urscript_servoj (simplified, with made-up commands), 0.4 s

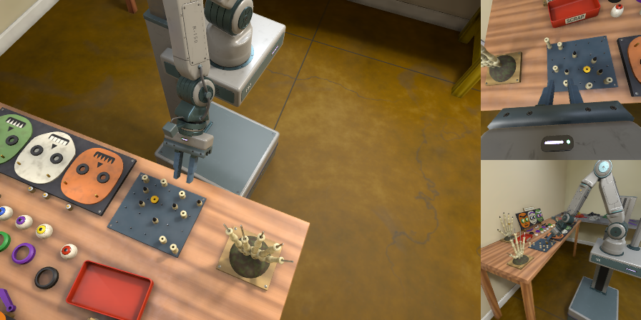R joints 99 22 28 136 -147 20 -27, 192 -464 103, 15 -62 -77, -99 -12 -9, 26. Torso joints 490. Base. Camera 474 -728 871, -20 43 -88, 88 48 3
servoj([1.7198, 0.3881, 0.4940, 2.3815, -2.5594, 0.3420, -0.4655])
rq_move(195)
set_torso([0.490])
set_base([0.000, 0.000, 0.0000])

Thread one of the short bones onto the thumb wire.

servoj([1.8760, 0.4685, 0.5070, 2.4232, -2.6347, 0.4028, -0.5779])
set_base([0.000, 0.000, -0.0001])
